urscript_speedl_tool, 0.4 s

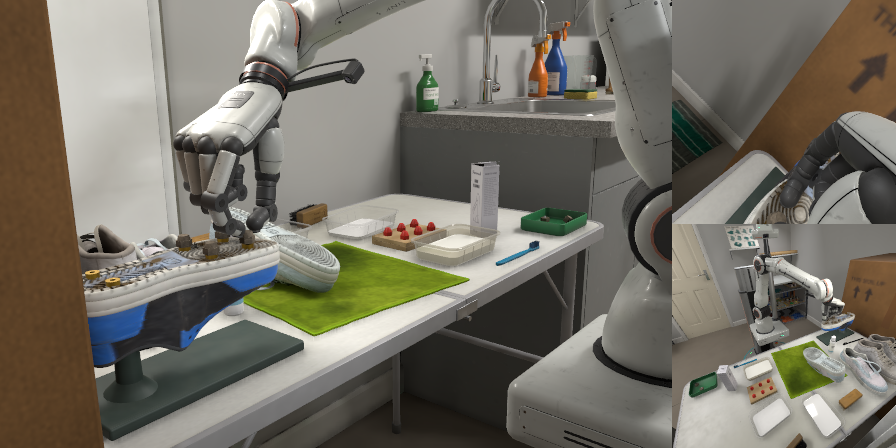R -119 208 776, -3 99 -11, -45 -11 -88, 7, tips 24 46 154, 25 85 157, 9 64 91, -14 61 81, -31 59 73. Base. Camera 1072, -1 24 97, 100 3 0

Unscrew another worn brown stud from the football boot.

speedl(in_tool([0.000, -0.006, 0.000, 0.02, -0.16, 1.39]), a=5)
rq_move(238)
set_thumb([0.000, 0.002, 0.000])
set_index([0.000, 0.000, 0.000])
set_middle([0.000, 0.002, 0.010])
set_ring([0.000, -0.009, 0.022])
set_little([0.003, -0.009, 0.020])
set_base([0.000, 0.000, 0.000])
